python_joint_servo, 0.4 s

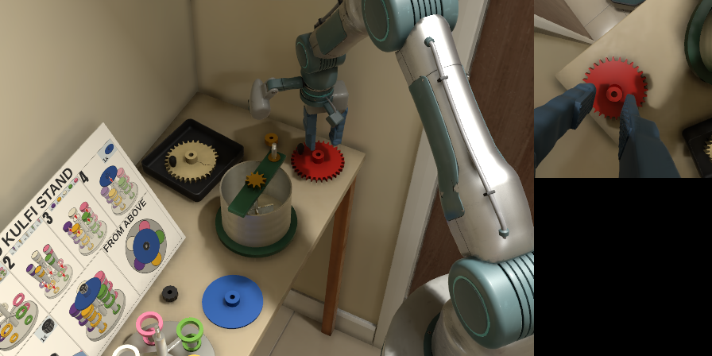R joints 27 52 91 0 37 11, 569 -274 76, 0 0 -100, 62 79 0, 35. Torso joints 256. Camera -70 607 1234, 43 -49 -76, -75 -66 0
arm.servo_j([0.470, 0.905, 1.590, 0.001, 0.642, 0.196])
arm.gripper.move(0.035)
torso.move(0.256)

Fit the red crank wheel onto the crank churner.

arm.servo_j([0.468, 0.975, 1.559, 0.001, 0.603, 0.193])
